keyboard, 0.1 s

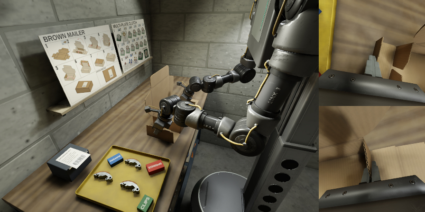R 108 586 965, -47 85 23, 44 0 90, 2. L -29 549 650, -32 91 25, 42 -9 90, 0. Base. Camera 604, -1 52 85, 100 3 0

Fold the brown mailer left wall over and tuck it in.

R> x2 L> d3 r7 w2 i2 q3 z15
